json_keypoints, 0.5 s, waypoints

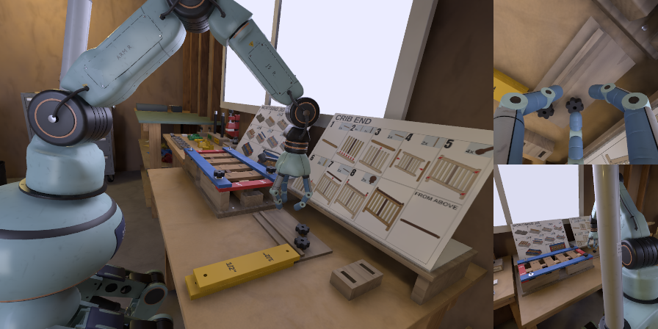R 459 -191 71, -1 1 -100, 99 14 -1, 40, tips 0 -28 146, 25 14 146, -24 14 146. Base. Camera 81 -641 340, 45 85 -28, 89 -45 8
{"arm": {"points": [459.9, -191.5, 191.1, 429.2, -194.7, 71.3, 488.5, -186.4, 70.9], "thumb": [0.0, -27.8, 146.4], "index": [24.5, 13.7, 146.0], "middle": [-24.3, 14.0, 146.4]}, "base": [0.0, 0.0, 0.000]}

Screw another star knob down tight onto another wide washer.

{"arm": {"points": [491.3, -235.0, 151.2, 461.5, -236.9, 31.2, 520.7, -232.0, 31.1], "thumb": [0.0, -27.5, 146.3], "index": [24.6, 13.8, 146.0], "middle": [-24.1, 14.0, 146.4]}, "base": [0.1, 0.0, 0.000]}
